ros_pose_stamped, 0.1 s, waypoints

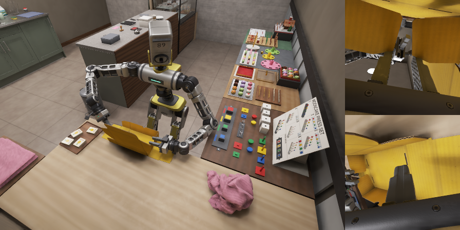R 452 -158 941, 20 65 -73, 4 -75 -66, 0. L 403 132 924, 6 -99 -15, 100 5 7, 31. Base. Camera 943 540 1780, -65 -32 -69, -45 89 0
right_pose: {position: {x: 0.4525, y: -0.1580, z: 0.9405}, orientation: {x: -0.931, y: 0.017, z: -0.102, w: 0.351}}
right_gripper: {position: 0.0000}
left_pose: {position: {x: 0.4031, y: 0.1317, z: 0.9241}, orientation: {x: 0.539, y: 0.536, z: -0.428, w: 0.490}}
left_gripper: {position: 0.0306}
base: {forward: 0.0000, left: 0.0000, turn_left: 0.000}

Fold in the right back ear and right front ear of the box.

right_pose: {position: {x: 0.4972, y: -0.1579, z: 0.9205}, orientation: {x: -0.908, y: 0.016, z: -0.086, w: 0.411}}
left_pose: {position: {x: 0.4013, y: 0.1308, z: 0.9081}, orientation: {x: 0.539, y: 0.544, z: -0.429, w: 0.480}}
left_gripper: {position: 0.0253}
base: {forward: 0.0001, left: 0.0000, turn_left: 0.000}
